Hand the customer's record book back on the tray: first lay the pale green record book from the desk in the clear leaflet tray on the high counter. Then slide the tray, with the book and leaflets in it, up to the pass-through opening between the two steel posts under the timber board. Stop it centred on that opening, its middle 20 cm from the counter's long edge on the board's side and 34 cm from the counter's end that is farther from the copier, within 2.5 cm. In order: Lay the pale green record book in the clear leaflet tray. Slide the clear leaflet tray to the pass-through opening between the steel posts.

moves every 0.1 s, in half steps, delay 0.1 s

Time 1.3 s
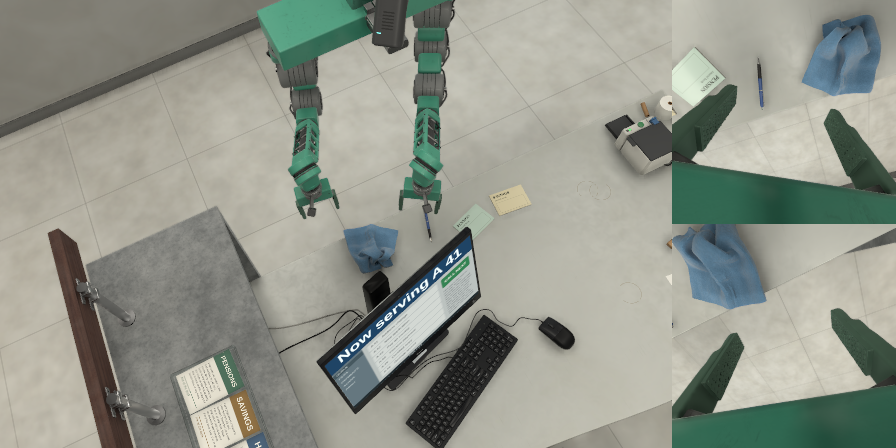C564 R437939474506600496403505476104e428909564 L518939471492600494401493514104e532903564

hold
B500503500
B501509500
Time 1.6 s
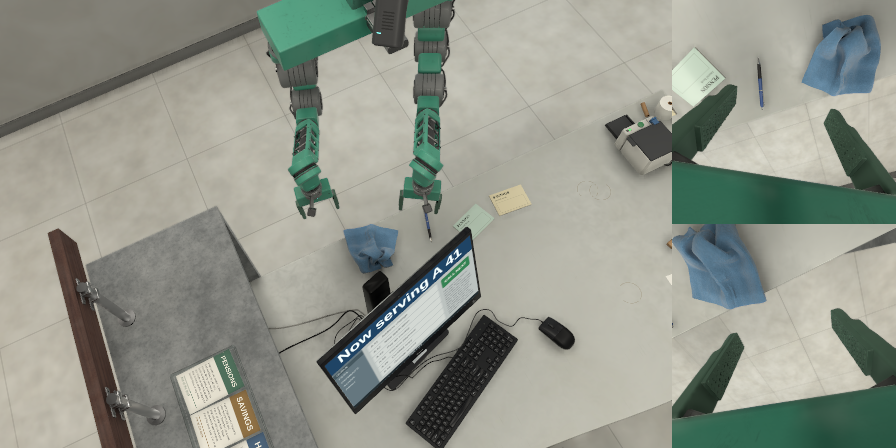C564 R437939474506600496403505476104e428909564 L518939471492600494401493514104e532903565

B502518500
B503528499
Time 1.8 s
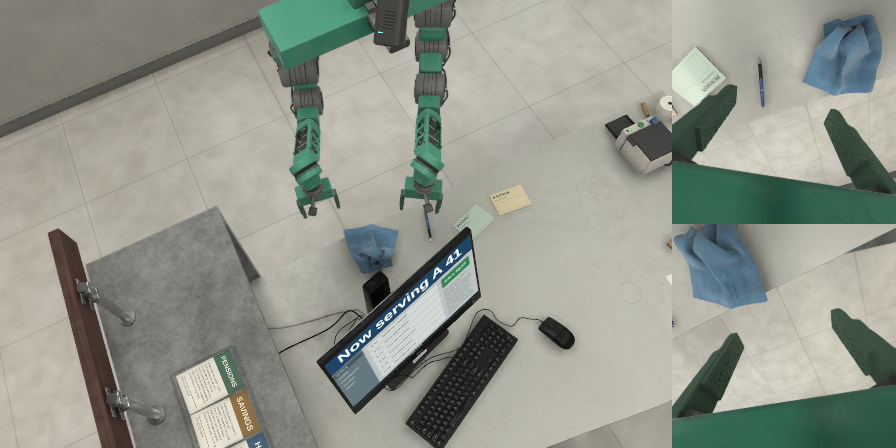C564 R439939474506600496403505476104e430909565 L519939471492600494401493514104e533903565

B503538499
B504547499
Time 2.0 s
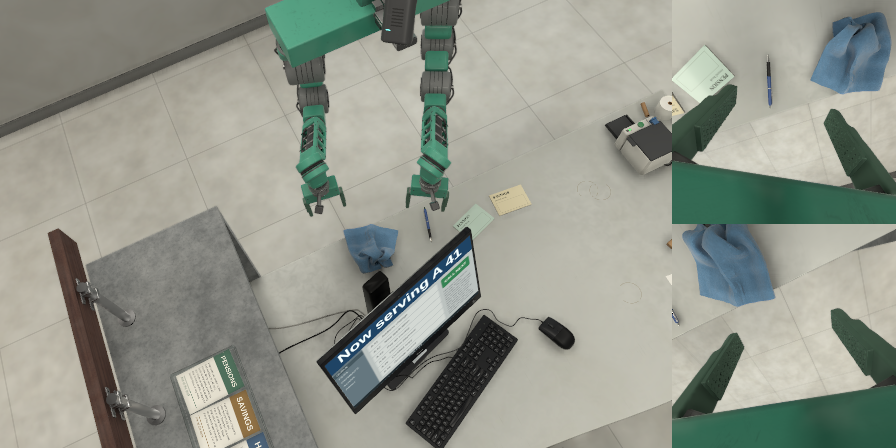C564 R445939476506600496403505476104e435909566 L525939473492600494401493514104e538903567

B505553499
B506559499
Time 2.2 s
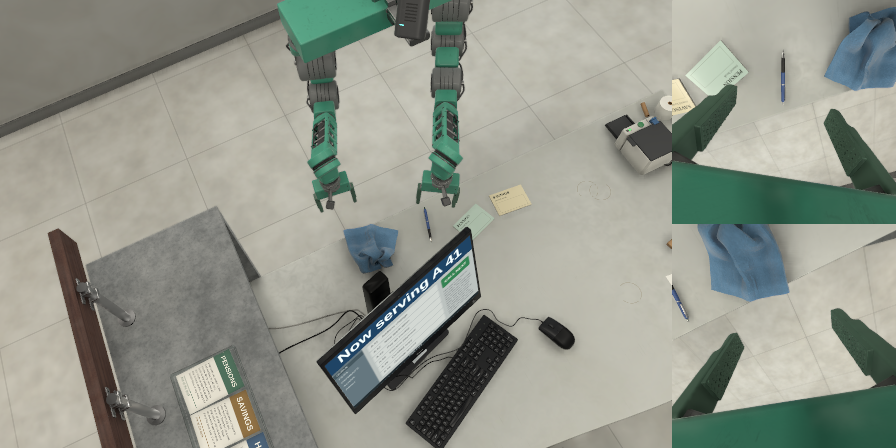C564 R454939480506600496403505476104e443909570 L535939477492600494401493514104e547903570

B506564499
B506568498
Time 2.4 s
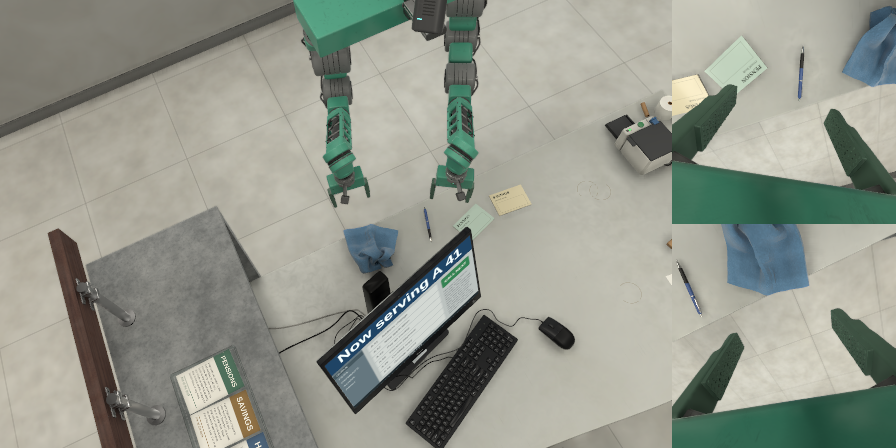C564 R466939484506600496403505476104e455909574 L547939481492600494401493514104e558903573

B507571498
B507572498
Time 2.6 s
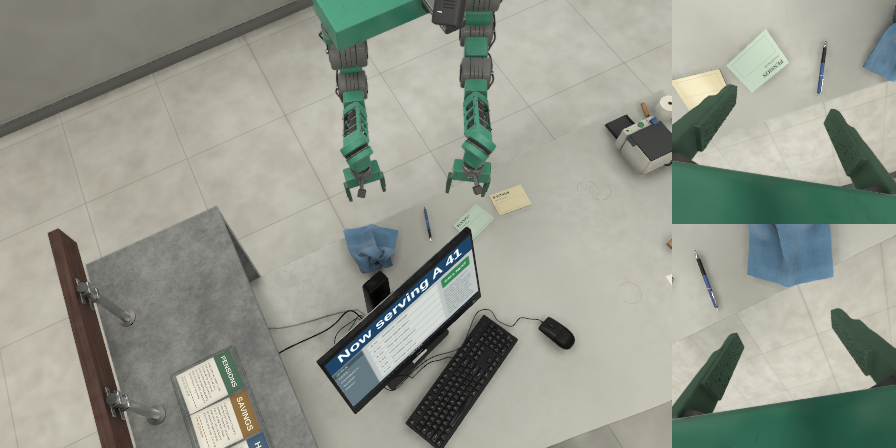C564 R480939489507600496403505477104e468909578 L560939485492600494401493514104e571903578

B507572499
B506571499
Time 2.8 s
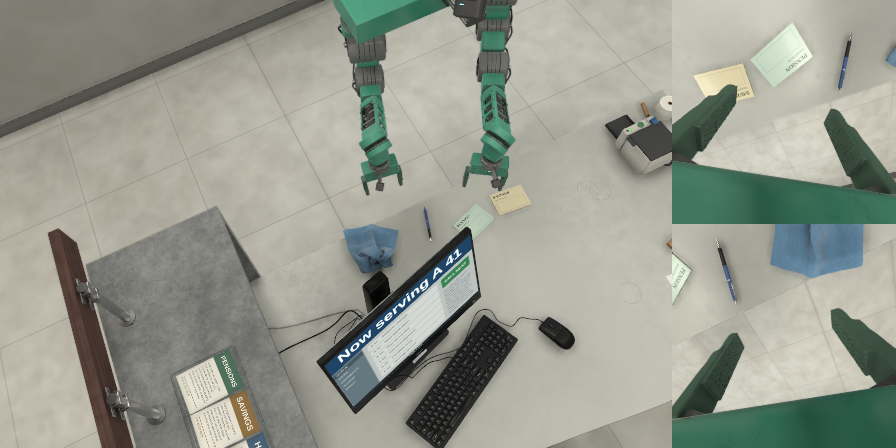C564 R494939494507600496403505477104e482909583 L575939490492600494401493515104e586903583

B506568499
B506564498
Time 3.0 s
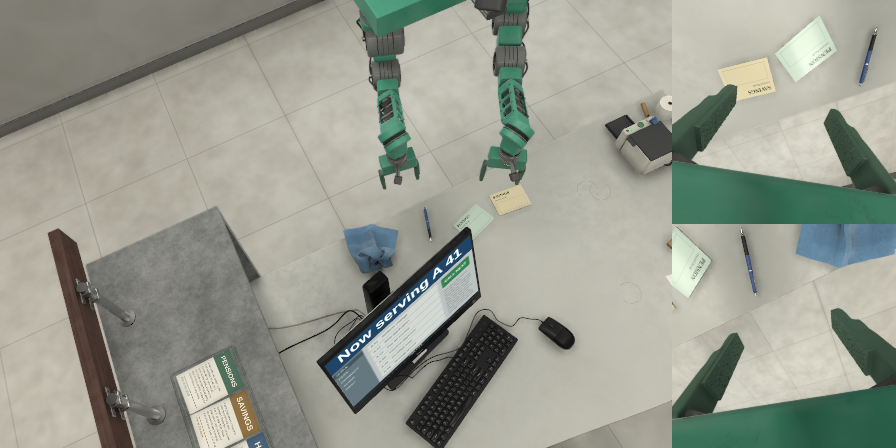C564 R508939499506600496403505477104e497909588 L588939495492600494401493515104e600903587

B506559498
B505554499
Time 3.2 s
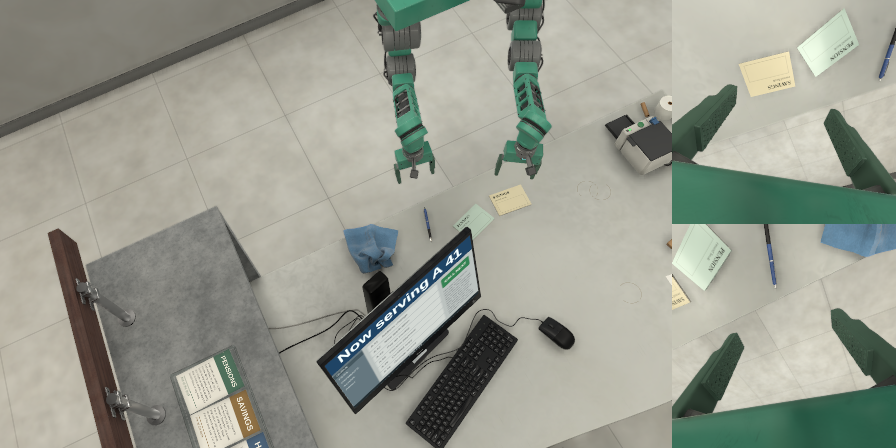C564 R520939503506600496403505477104e509909593 L601939499492600494401493515104e613903592

B504546499
B503538499
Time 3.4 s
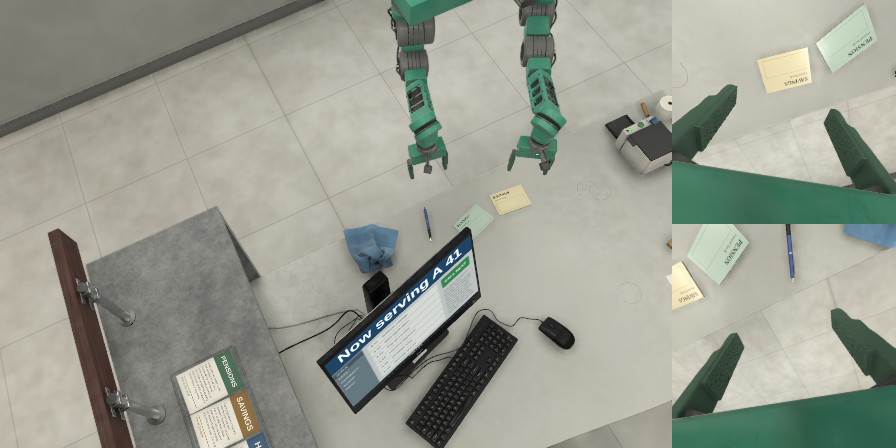C564 R531939507506600496403505477104e520909597 L611939503492600494401493515104e624903595

B503529499
B502520500
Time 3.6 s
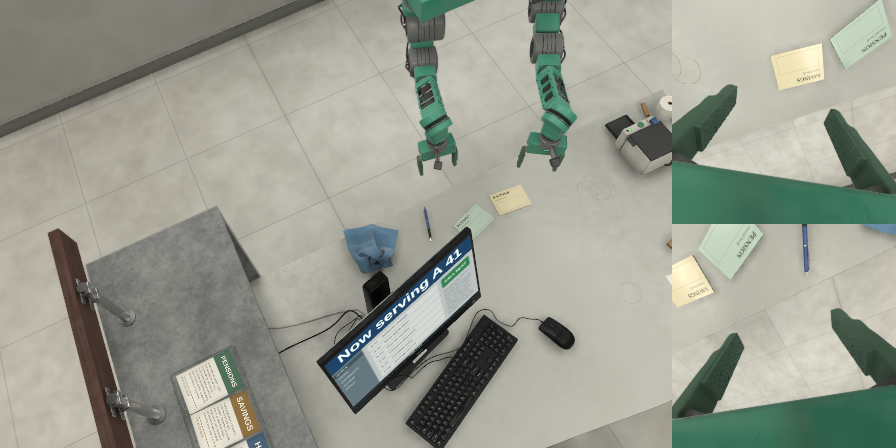C564 R538939509506600496403505477104e528909599 L618939505492600494401493515104e632903598

B501510500
hold
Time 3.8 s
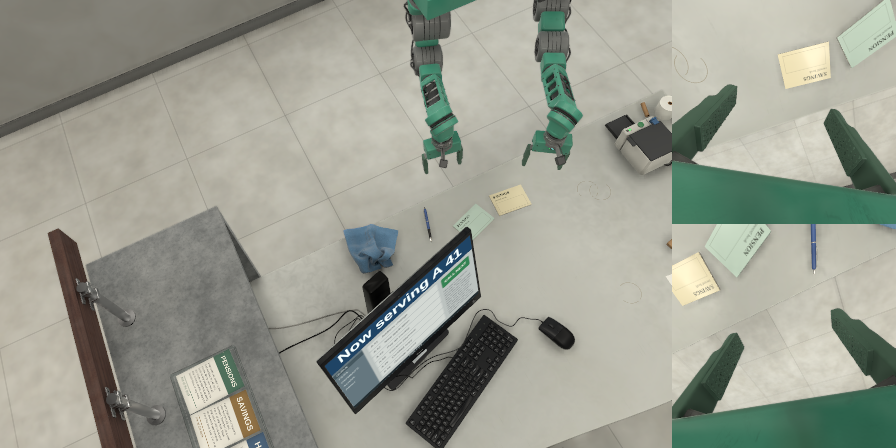C564 R541939510506600496403505477104e533909601 L622939506492600494401493515104e636903599

hold
hold
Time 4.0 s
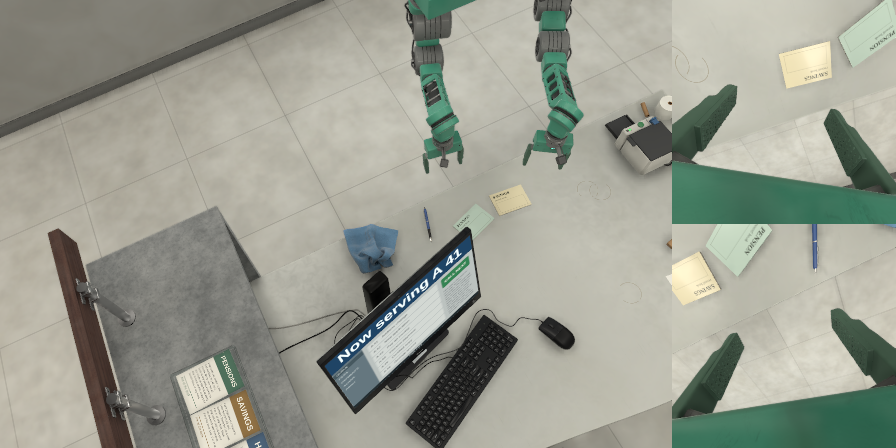C564 R541939510506600496403505477104e534909601 L621939506492600494401493515104e637903600

hold
hold
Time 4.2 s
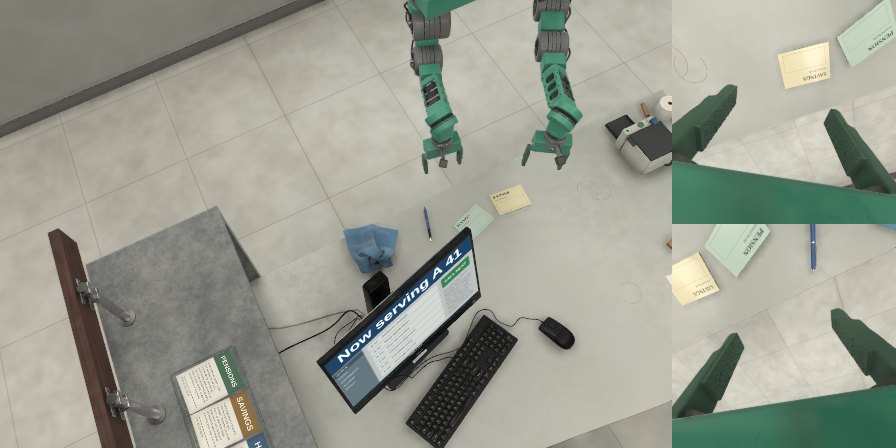C564 R540939510506600496403505477104e533909601 L621939506492600494401493515104e637903600

hold
R501502498 L502500501
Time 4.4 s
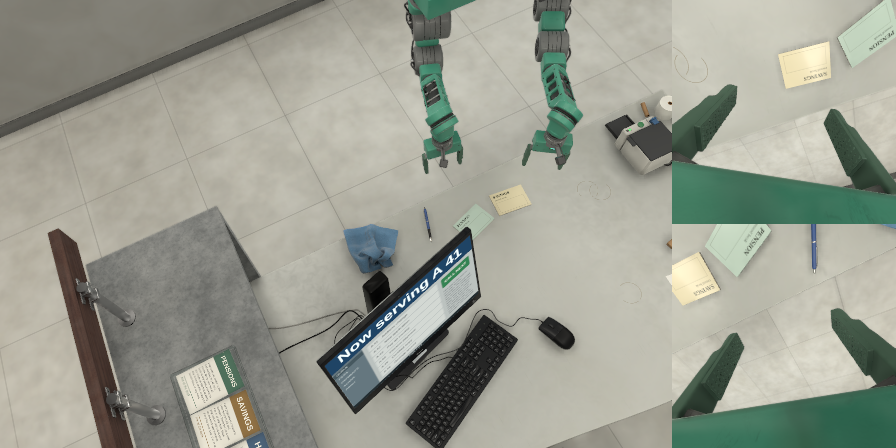C564 R541939510506600496403505477104e533909601 L621939506492600494401493515104e637903600

R507510492499506502500 L507498509
R517522483496514505500 L516498521
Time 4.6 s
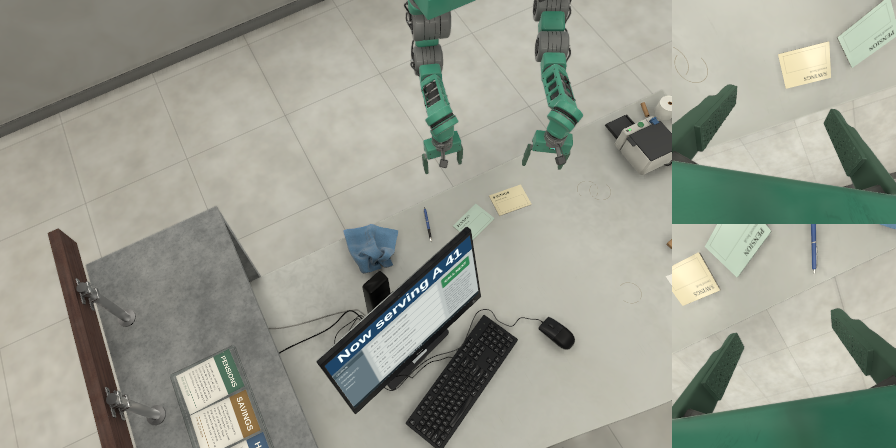C564 R541939510506600496403505478104e533910601 L621939506492600494401493515104e637903600

R531540469489528511500 L530496539
R542554456485540516500 L544494553
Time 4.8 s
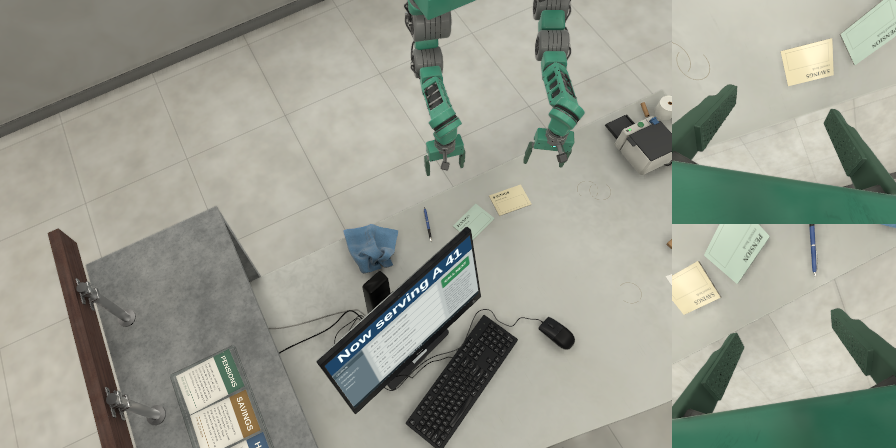C564 R543942508504600494401503484104e533911600 L623938509492600494401493515104e637904601

R552568447481550516500 L558492569
R559574439477554515500 L563490577
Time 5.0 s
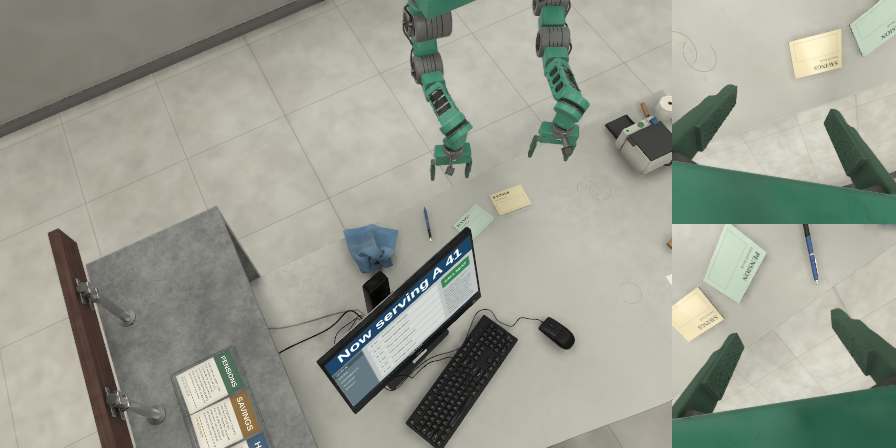C564 R548948503496599489400496500104e533917598 L628938515492599494401493515104e639905606

R562580438474554514500 L568490585
R562582436471554515500 L571490589
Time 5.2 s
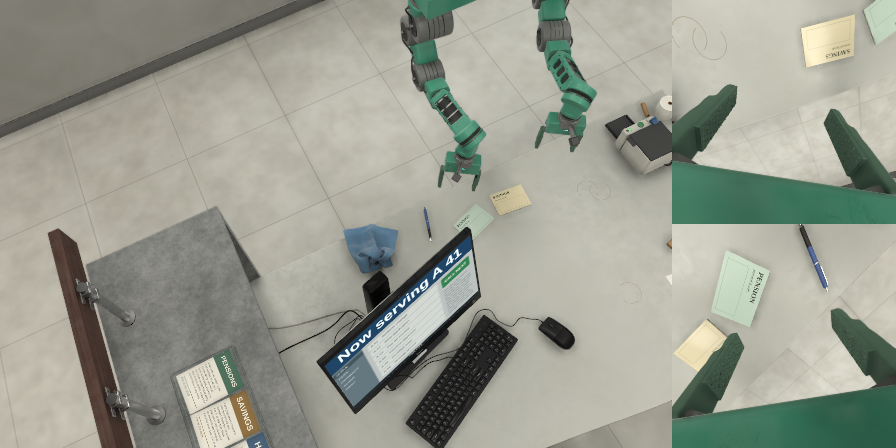C564 R554956496488598483402491520104e534922595 L635937523492599493401493515104e641907614

R557584440468554511500e512522479 L572492587e511506574
R551586444466552511500e509508488 L567492583e507510567
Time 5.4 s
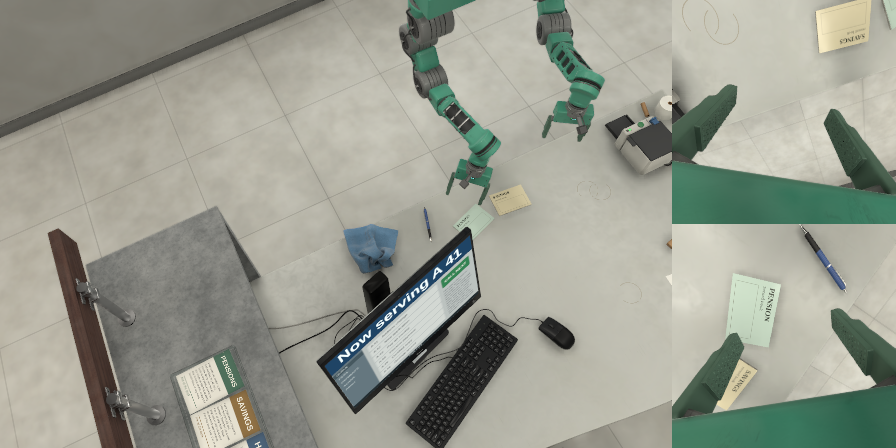C564 R560965490478595476409489540104e536925591 L642935532492599493401493515104e643907622

R537584458467546507500e511502489 L558492573e502508556
R525574469470542506500 L549494563
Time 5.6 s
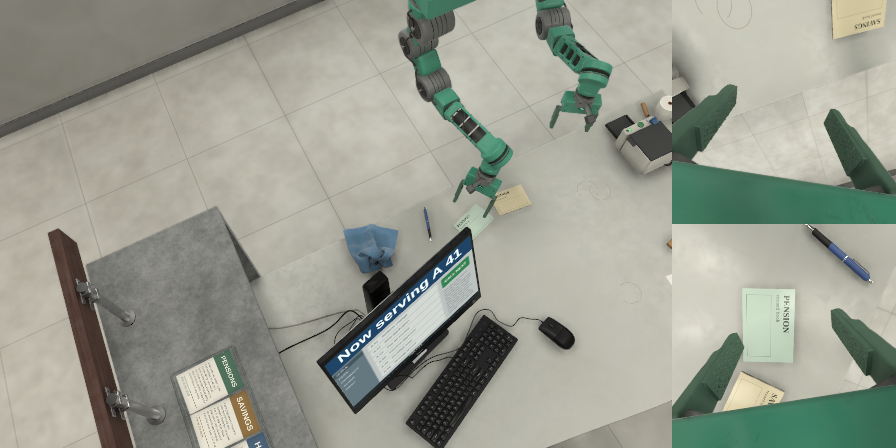C564 R565974485470591470418492556104e538926588 L649935541492599493401493515104e643908630

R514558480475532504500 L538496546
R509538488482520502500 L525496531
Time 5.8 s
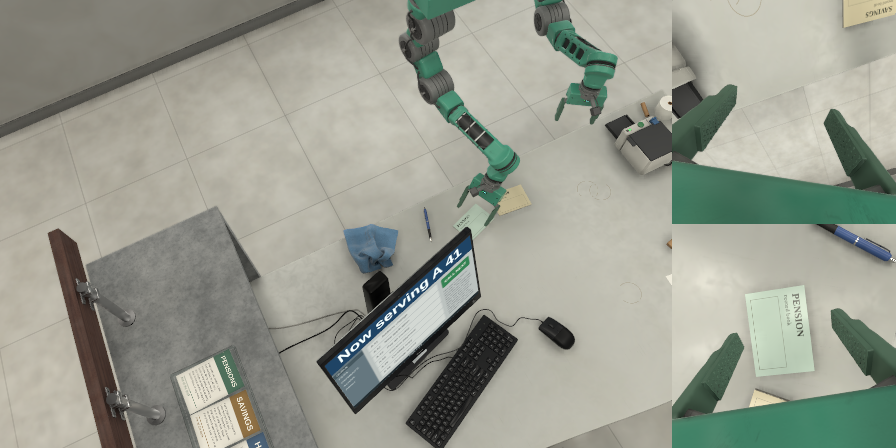C564 R567981482464587466427496568104e540927585 L654934547492599493401493515104e643909635

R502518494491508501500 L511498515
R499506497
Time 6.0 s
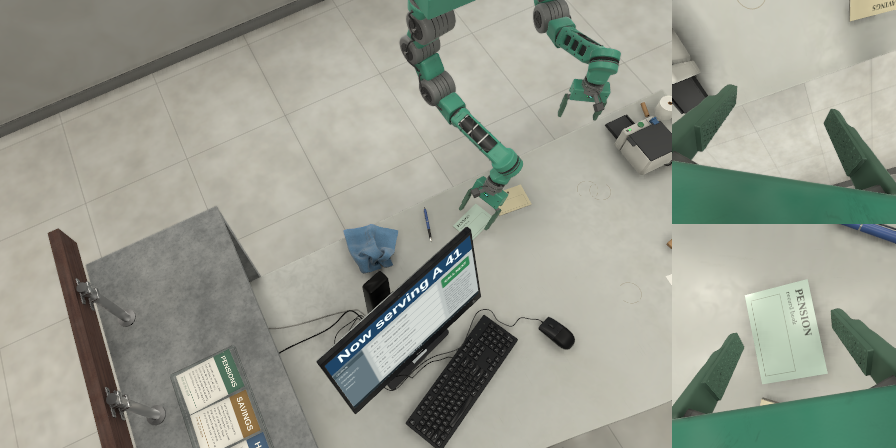C564 R568984481461585463431500572104e541928584 L656933549492599494401493515104e643908638

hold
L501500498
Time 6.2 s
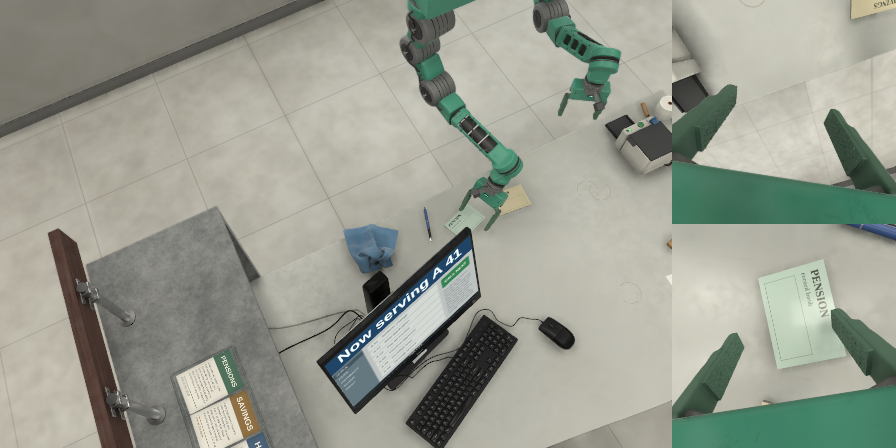C564 R568984481461584463431500572104e541928584 L656934550492600494401493515104e643908638

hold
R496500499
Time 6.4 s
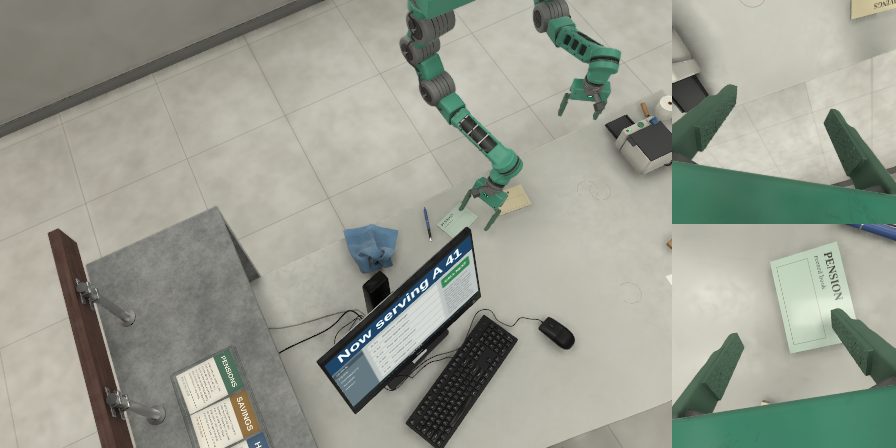C564 R567984481461584463431500572104e541928584 L656934549492600494401493515104e643908638

R483498500
R466498500
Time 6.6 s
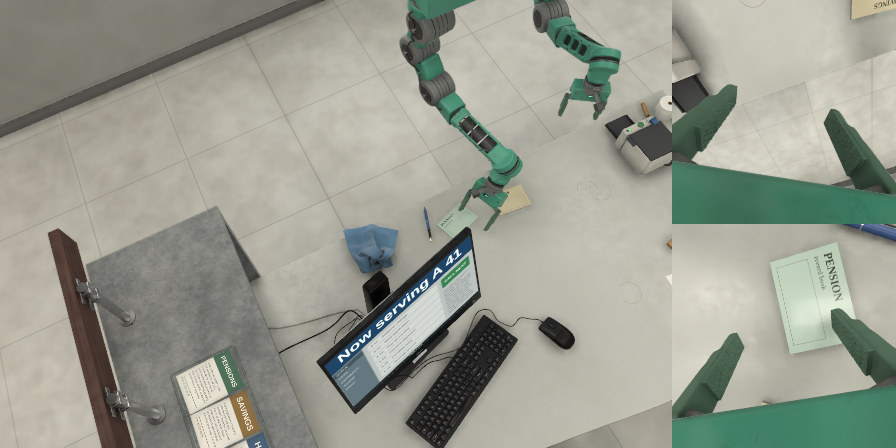C564 R567984481461584463431500572104e541928584 L656934549492600494401493515104e643908638

R449498500
R439498498
